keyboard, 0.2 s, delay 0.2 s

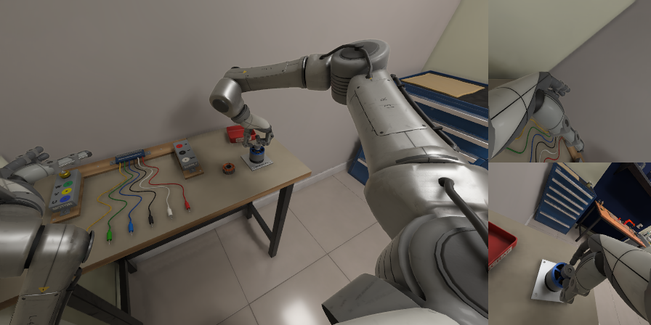R 50 436 588, 1 100 0, 98 -1 18, 20, tips 16 26 122, 17 76 123, 6 47 80, -11 43 71. L -408 271 338, 15 9 98, 98 -15 -14, 104, tips 9 10 133, 25 -112 135, 7 -113 135, -11 -113 131. Base. Head -27 41. Camera 510, 0 66 75, 100 0 0

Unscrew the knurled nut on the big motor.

R> x4 thumb 0 4 -1 index 0 -4 0
